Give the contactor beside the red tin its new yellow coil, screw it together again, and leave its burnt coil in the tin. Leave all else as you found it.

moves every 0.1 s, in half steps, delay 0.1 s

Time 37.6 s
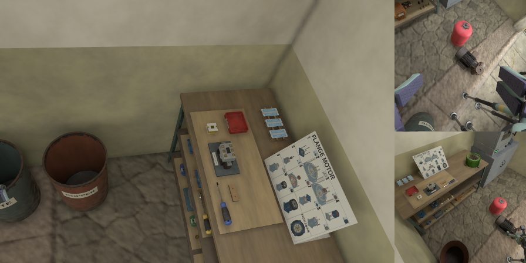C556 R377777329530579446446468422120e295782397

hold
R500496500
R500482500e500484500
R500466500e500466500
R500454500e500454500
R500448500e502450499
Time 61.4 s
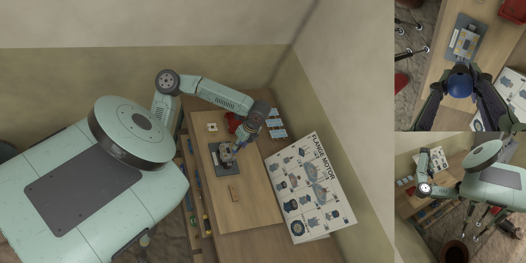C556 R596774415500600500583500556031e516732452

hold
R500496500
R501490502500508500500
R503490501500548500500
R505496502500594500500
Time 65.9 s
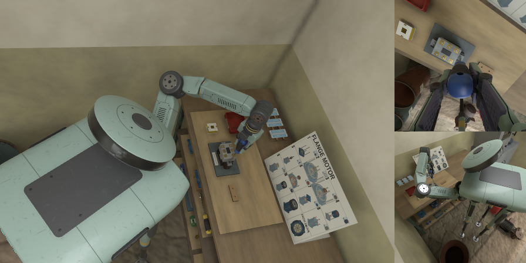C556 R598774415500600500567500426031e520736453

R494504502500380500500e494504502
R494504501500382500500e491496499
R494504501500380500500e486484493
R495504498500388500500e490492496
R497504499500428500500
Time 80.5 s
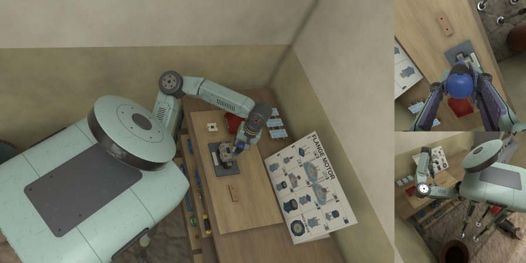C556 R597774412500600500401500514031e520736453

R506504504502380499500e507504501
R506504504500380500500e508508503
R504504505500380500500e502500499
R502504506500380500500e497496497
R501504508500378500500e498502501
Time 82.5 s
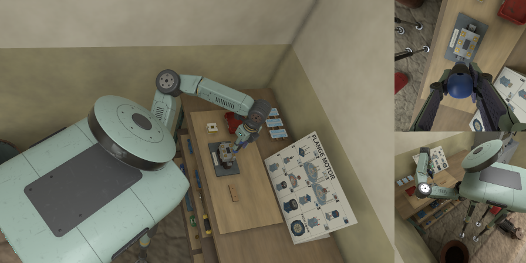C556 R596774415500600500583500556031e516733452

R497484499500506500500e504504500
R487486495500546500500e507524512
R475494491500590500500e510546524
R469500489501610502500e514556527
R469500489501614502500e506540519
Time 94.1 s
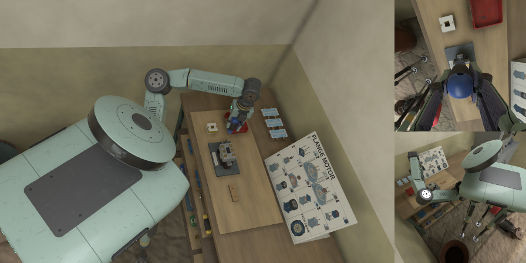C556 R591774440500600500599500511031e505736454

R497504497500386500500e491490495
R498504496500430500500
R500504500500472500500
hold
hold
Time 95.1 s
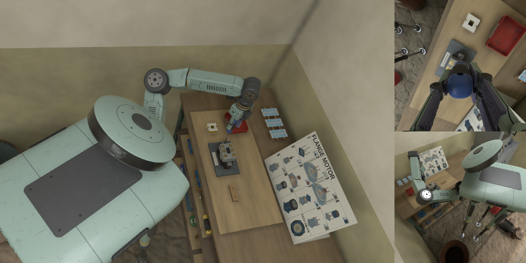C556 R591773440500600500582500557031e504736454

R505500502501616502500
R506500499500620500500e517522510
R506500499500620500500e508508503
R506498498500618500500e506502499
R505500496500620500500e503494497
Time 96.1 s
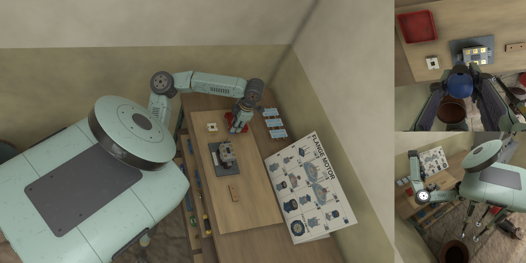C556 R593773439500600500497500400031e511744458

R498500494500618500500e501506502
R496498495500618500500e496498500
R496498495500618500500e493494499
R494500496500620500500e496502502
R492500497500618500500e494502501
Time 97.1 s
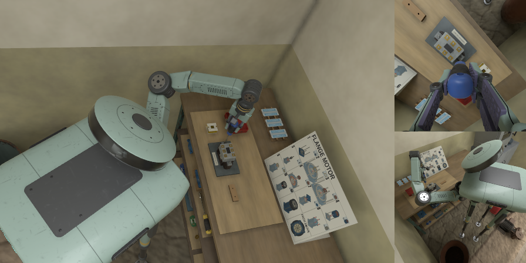C556 R591773437500600500422500563031e509744458

R500510500500516500500e493496499
R502508499500454500500e486472488
R506504498500406500500e483458481
R506504498500384500500
R506504499500380500500e494472485
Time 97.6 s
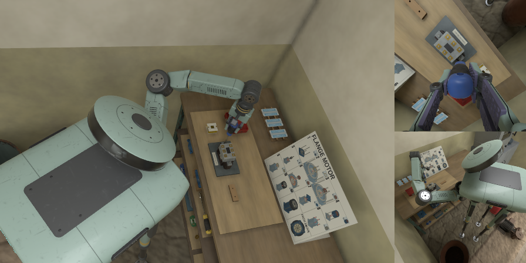C556 R591774437500600500409500541031e506740456

R507504501500380500500e504500500
R507504501500380500500e508504503
R506504504500382500500e504500500
R504504505500378500500e502500499
R504504505500378500500e499498498
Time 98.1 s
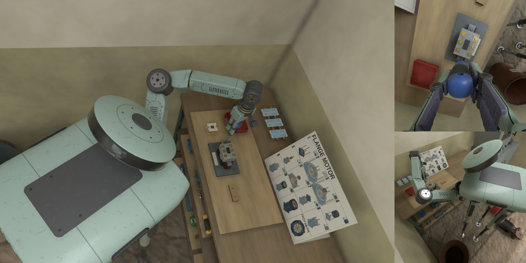C556 R593774437500600500423500437031e507737455

R502504506500378500500e501502502
R501504506500380500500e502510506
R501504506500380500500e497500499
R499504507500380500500e496500500
R496504506500382500500e497506503
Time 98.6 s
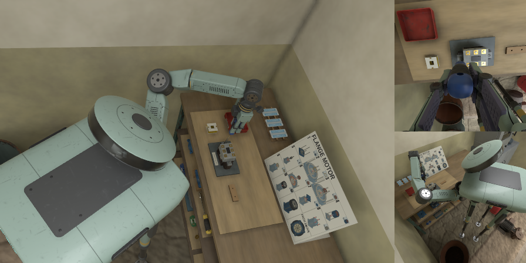C556 R593774439500600500524500403031e507736454

R496504506500382500500e494498501
R495504504500380500500e494500501
R494504502500378500500e494502501
R494504502500380500500e493500499
R494504501500382500500e494506502
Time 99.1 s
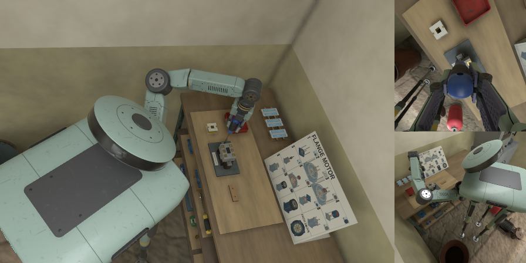C556 R592774440500600501598500479031e506736454

R493504499500382500500e491498499
R495504498500378500500e487480490
R497504497500386500500e491490495
R497504497500430500500
R500504500500474500500e500508504
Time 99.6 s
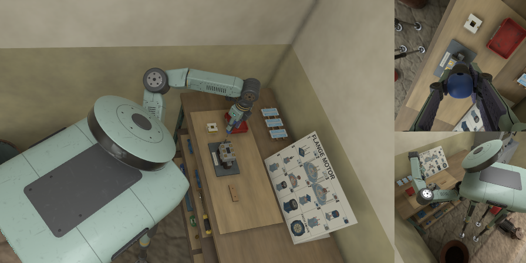C556 R590774440500600501568499573031e503734453

hold
hold
R500496500
R500490500500508500500
R503490501500548500500
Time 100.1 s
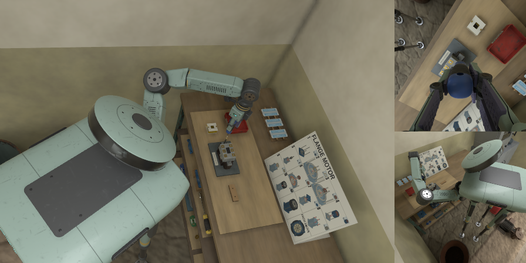C556 R590774440500600500565500576031e504735454

R503496503500594500500
R506500504500616500500
R508500503500620500500
R507500501501618502500e519522509
R506500499501618502500e509502501
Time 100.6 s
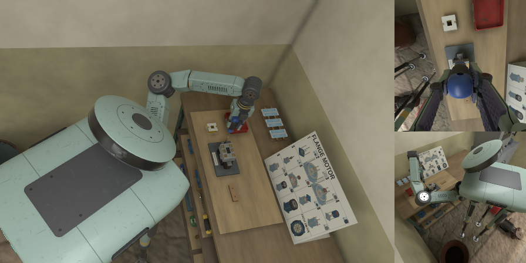C556 R592773440500600500600500495031e508744458

R505498496502618499500e506500499
R505500496500618500500e504498498
R505500496500618500500e507504501
R504498494500618500500e504502500
R501500493500618500500e502500499
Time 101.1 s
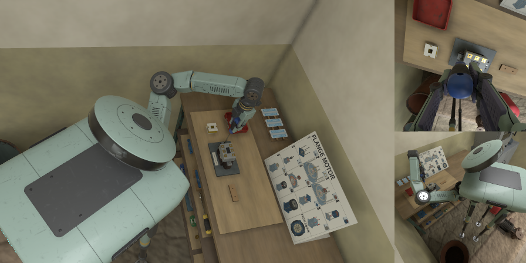C556 R593773439500600500540500408031e511744458

R499500494500618500500e502500499
R499500494500618500500e497494499
R498500494500618500500e500498500
R496498495500618500500e498502501
R496500495500620500500e497500499
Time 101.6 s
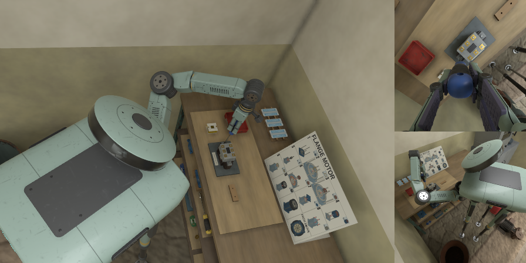C556 R593773438500600500436501423031e511744458

R494500496500620500500e498500501
R495500498501618502500e496498500
R494500501501618502500e496500500
R494500501500618500500e496504502
R494500501500618500500e492500501
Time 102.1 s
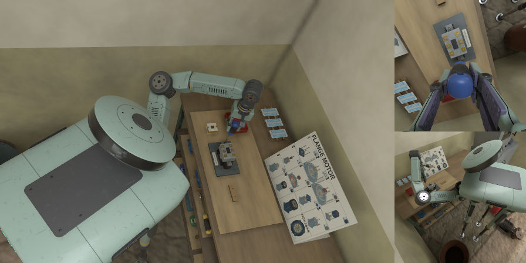C556 R591773437500600500403500524031e510744458

R494504502500612500500e492500501
R497508503500570500500e494502501
R499512503500518500500e496500500
R502508499500454500500e492480491
R505504496500408500500e486460482
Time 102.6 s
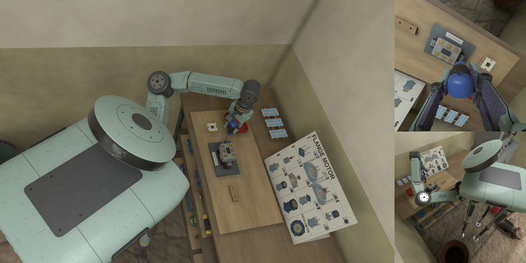C556 R590774438500600500435500576031e508745458

R507504497500386500500
R508504499500380500500e495474487
R507504501500378500500e501494497
R507504501499378498500e502498499
R506504504499378498500e503502501
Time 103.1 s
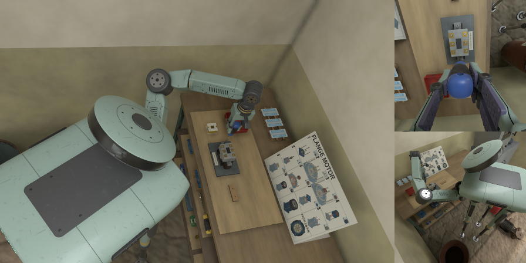C556 R592774437500600500403500475031e507736455

R506504504499382498500e503508503
R504504505500380500500e501504502
R502504506500378500500e501504502
R501504506499380498500e496502502
R501504506499380498500e496498500
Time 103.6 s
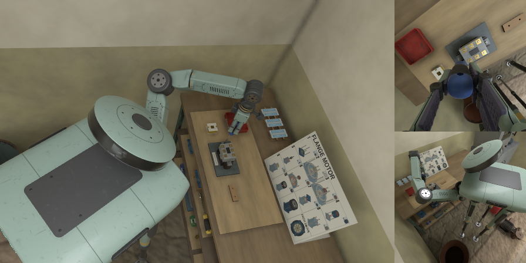C556 R593774438500600500479500402031e507737455

R499504507500380500500e499504503
R499504507500378500500e496500500
R496504506500376500500e493498499
R495504504500378500500e494506502
R494504502500380500500e495508504
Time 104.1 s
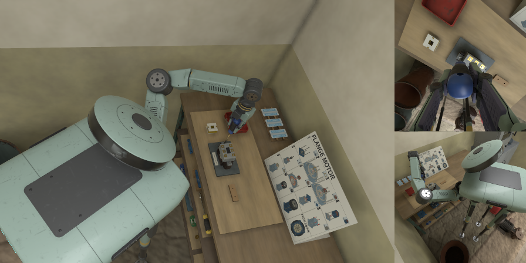C556 R592774440500600500579500439031e506736454

R494504502500380500500e491498499
R494504501500378500500e491498499
R493504499500378500500e490492496
R495504498500378500500e487484490
R494504496500386500500e489482489
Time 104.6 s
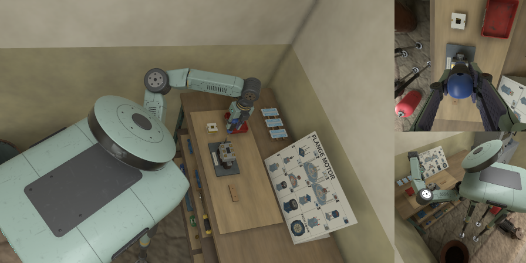C556 R591774440500600500590500543031e504736454

R497504497500428500500
hold
hold
hold
R502496499
R502490499500506500500
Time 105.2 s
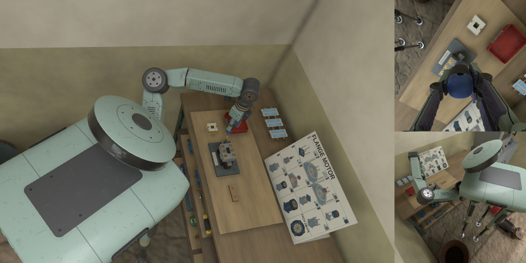C556 R590774440501600500565500576031e503733452

R503490501500548500500e514524513
R503496503500594500500e522546526
R506500504500612500500
R507500501500620500500
R506500499503620501500e521528513
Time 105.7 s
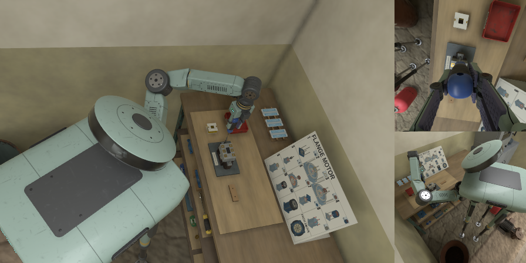C556 R591773440500600500596500529031e506740456

R506500499502616499500e516514506
R506498498500618500500e506500499
R505500496500618500500e506500499
R504500494500620500500e506500499
R504500494500620500500e504498498
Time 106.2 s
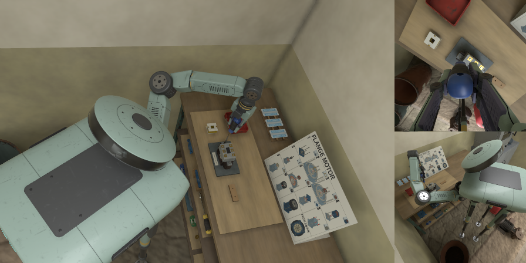C556 R593773440500600500568500427031e510744458

R502500495500620500500e505506502
R499498494500616500500e502498499
R499500494500620500500e497492497
R498500494500618500500e498500501
R496500495500616500500e498500501
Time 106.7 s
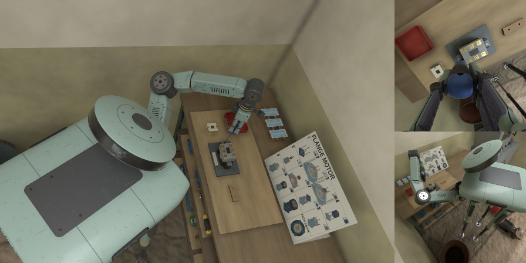C556 R593773438500600500464500407031e511744458

R496500495500616500500e501506502
R494498496500620500500e496502500
R495498498500620500500e493496499
R494500501500618500500e494498501
R494500501500620500500e494498501
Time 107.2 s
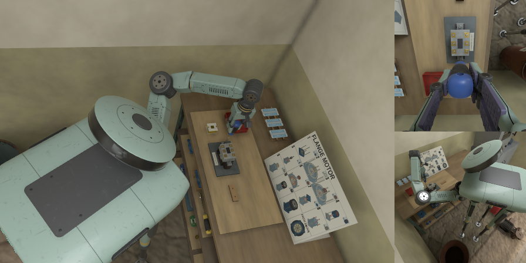C556 R592773437500600500400500490031e510744458

R494502502500618500500e494502501
R494504502500612500500e494506502
R496508502500570500500
R499510503502516499500
R502508499500454500500
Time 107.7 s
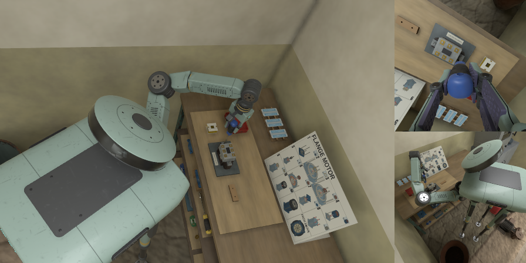C556 R590774437500600500435500576031e509745459

R506504498500406500500
R507504497500386500500
R508504499500382500500e490462481
R506504499500380500500e499484492
R507504501500376500500e503500501
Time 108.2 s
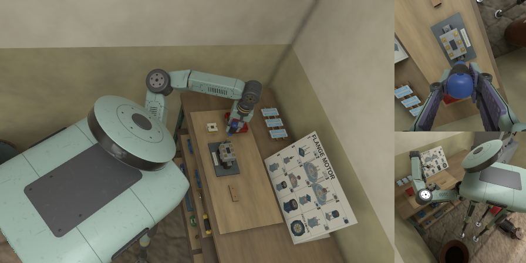C556 R592774437500600501401500510031e506737455

R506504504499378498500e501496497
R504504505499382498500e500500500
R504504505499380498500e501504502
R503504507500380500500e500500500
R503504507500380500500e501504502
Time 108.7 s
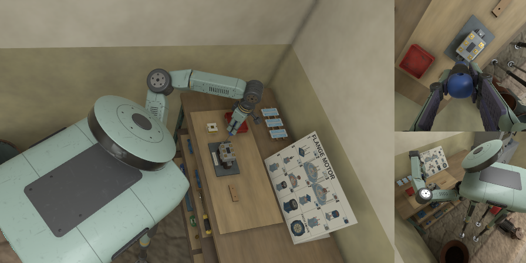C556 R593774438500600500448501414031e507736455

R501504506500380500500e496500500
R499504507500380500500e493498499
R496504506500378500500e495506504
R496504506500378500500e495508504
R495504504500378500500e491500499
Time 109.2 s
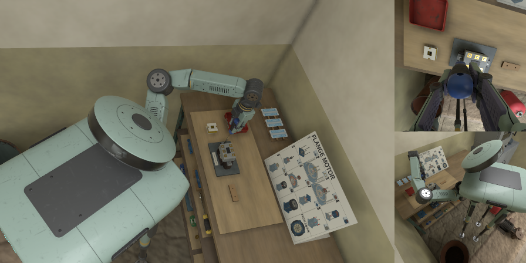C556 R593774440500600500554500416031e507736455

R494504502500380500500e492502501
R494504502500378500500e492500501
R494504501500380500500e491498499
R493504499500378500500e489490494
R495504498500378500500e493498499
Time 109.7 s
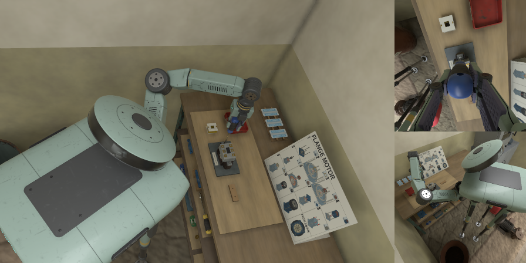C556 R591774440500600500599500511031e505736454

R497504497500386500500e492494497
R497504499500428500500
hold
R500504500500494500500
hold
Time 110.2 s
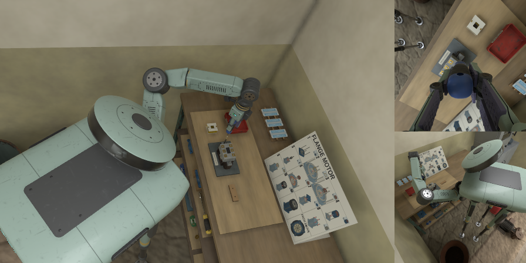C556 R590774440501600500565500576031e503734453

hold
R500496500
R500490500500508500500
R503490501500550500500
R505496502500594500500
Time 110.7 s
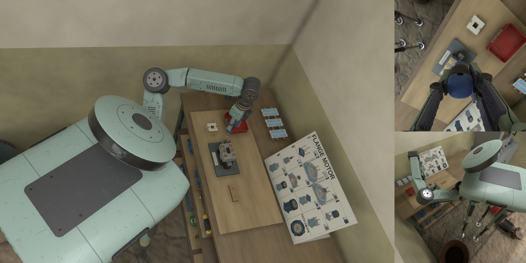C556 R590773440500600500569500572031e503734453

R506500504501614502500e529552527
R507500501500618500500
R506500499500618500500e517522508
R506500499502618499500e509504501
R506498498502618499500e506500499
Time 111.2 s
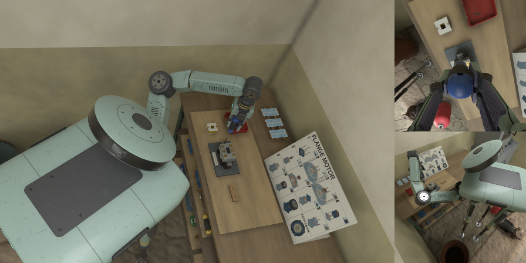C556 R592773440500600500597500474031e509744458

R505500496500620500500e506498499
R505500496500618500500e507504501
R504498494500618500500e504500500
R502500495500618500500e504502500
R499500494500618500500e502500499
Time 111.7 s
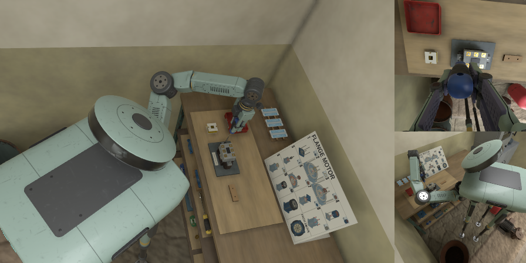C556 R593772439500600500520500402031e511744458

R498500494500620500500e497494497
R498498494500618500500e500500500
R498498494500618500500e498500501
R496500495500620500500e499504503
R494500496500620500500e496502502
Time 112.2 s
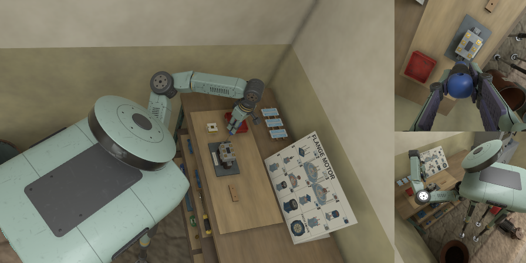C556 R593772437500600500421500439031e511744458

R493500499500620500500e490494498
R494500501500618500500e490494498
R494500501500618500500e496504502
R494502502500618500500e496502502
R494504502503612501500e497508503
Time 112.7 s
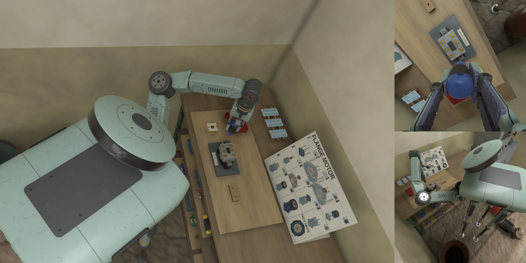C556 R591773437500600500411501545031e509744458

R496508502502570499500
R500512500500516500500
R502508499498454501500
R506504498500406500500
R506504498500384500500
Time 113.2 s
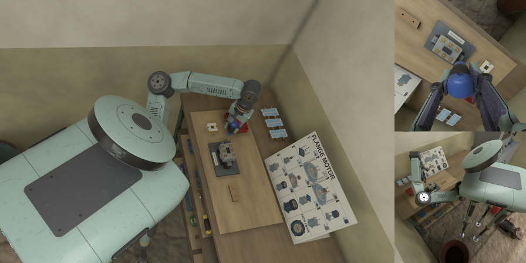C556 R590774437500600500426500567031e508745458

R506504499500382500500
R507504501500378500500e495478489
R507504501500380500500e500490496
R506504504500380500500e502498499
R504504505500380500500e503504501
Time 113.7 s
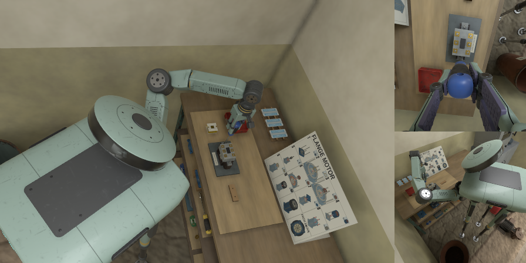C556 R592774437500600500410500456031e507736454

R504504505500378500500e500502500
R502504506500380500500e501502502
R501504506500380500500e500508504
R501504506500380500500e496498500
R499504507500380500500e496500500
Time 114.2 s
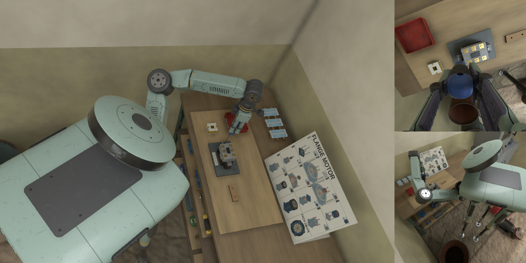C556 R593774439500600500501500400031e507737455

R499504507500378500500e495506504
R496504506500380500500e494502501
R495504504500380500500e492502501
R494504502500378500500e492502501
R494504502500378500500e491498499
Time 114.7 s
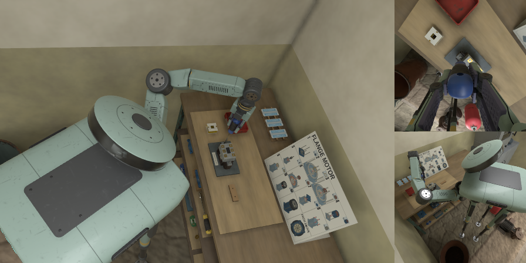C556 R592774440500600500590500457031e506736454

R494504501500380500500e494502501
R493504499500378500500e490496498
R495504498500378500500e486480488
R495504498500386500500e491490493
R497504497500428500500e499506503
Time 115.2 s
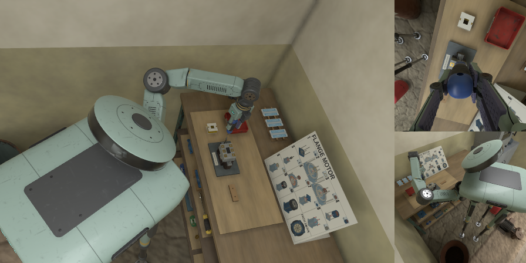C556 R591774440500600500579499561031e504734453

hold
hold
hold
R500494500
R497484499501506502500
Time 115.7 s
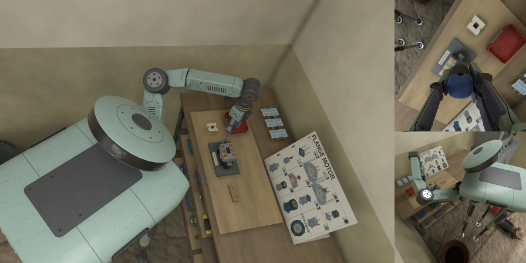C556 R590774440500600501565499576031e503735454

R482486493503544503500
R464494483509586505500
R459500476510604509500e494534518
R467502468509608511500e508536518
R484504452508608514500e523514508
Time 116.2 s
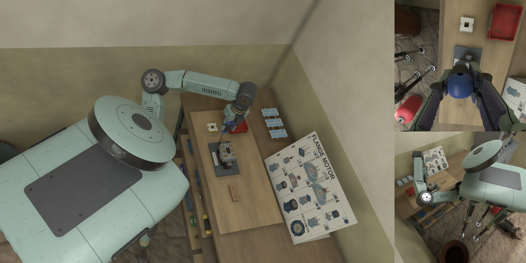C556 R583772435498600508597500523031e502739455

R498504438509612516500e535490496
R506504428508612518500
R511506424507612521500e560490492
R512508425506608524500e561482485
R510506422505608526500
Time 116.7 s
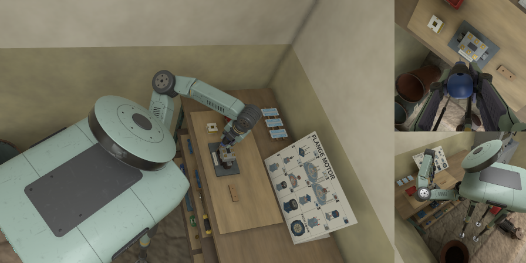C556 R584773418495598519568517429031e513739455

R509508420505608526500
R509514424504606529500e584506482
R509522429503604532500e577496472
R509528429504606535500e577494465
R508532431502602536500e575496462
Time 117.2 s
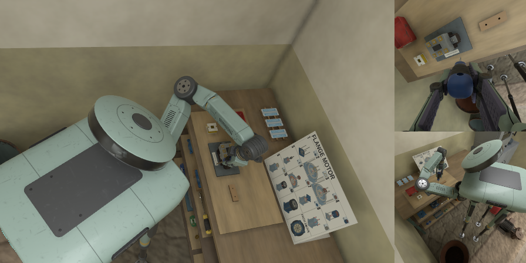C556 R586777397493595530471527408031e535738450

R507536430502604540508e578498458
R508536436503590538500e573498456
R505538441505578533500e567502454
R506538454508552523500e557504456
R506542463510526513500
